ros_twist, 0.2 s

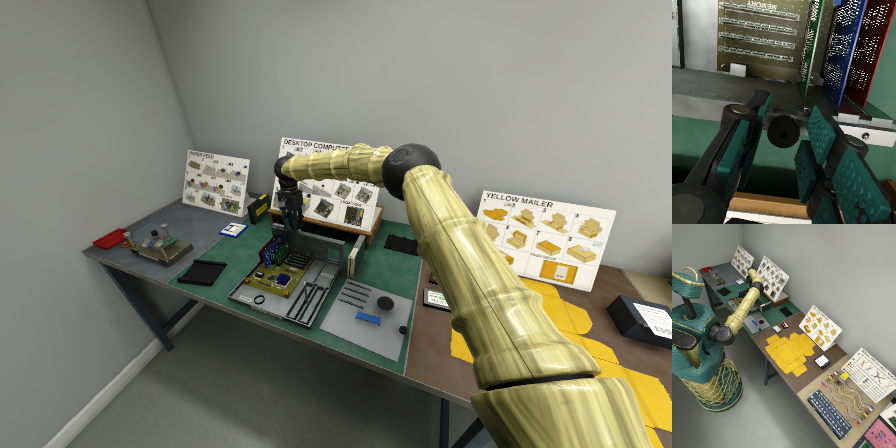R 963 11 159, 0 0 -100, 64 77 0, 32. Base. Head -10 35. Camera 137 -16 726, 81 -14 -57, -17 -98 0

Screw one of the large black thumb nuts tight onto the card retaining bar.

twist: {linear: {x: 0.001, y: -0.001, z: 0.000}, angular: {x: 0.00, y: 0.00, z: 1.98}}
gripper: {position: 0.032}
cmd_vel: {linear: {x: 0.000, y: 0.000}, angular: {z: 0.00}}
head: {pan: 0.00, tilt: 0.00}
